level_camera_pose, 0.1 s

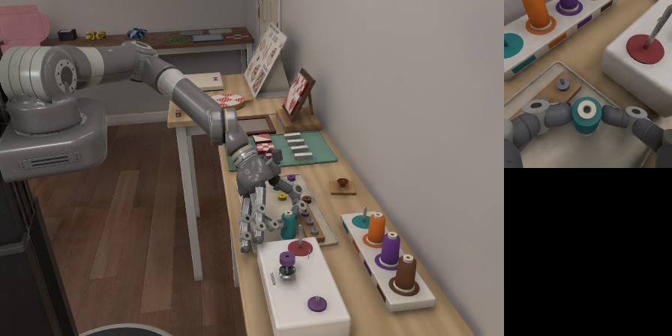R 65 584 857, 54 68 -49, -67 0 -74, 29, tips 0 -29 157, 30 123 158, 0 24 159, -30 123 158. Base. Camera 1485, -2 46 89, 100 4 0
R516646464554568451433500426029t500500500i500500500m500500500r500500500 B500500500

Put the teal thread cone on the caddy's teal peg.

R516644464554568451433500426013t500506498i500491507m500490496r500492506
